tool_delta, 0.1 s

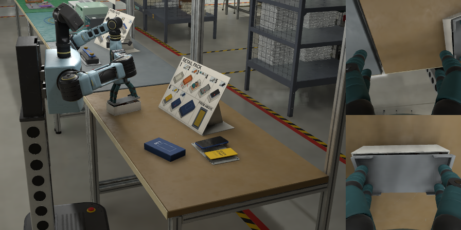R -246 888 2418, 9 99 -4, 82 -6 56, 112, tips 18 -65 132, 19 64 132, -19 64 132, -19 -64 132. L -303 765 2617, 0 100 0, 22 0 -97, 112, tips 19 66 131, 19 -66 131, -19 -66 131, -19 66 131. Base. Camera 962, 0 38 93, 100 -1 0

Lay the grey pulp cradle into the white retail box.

R500499504t501482491i500527484m500526484r500476486 L500500500500500500500 B500500500
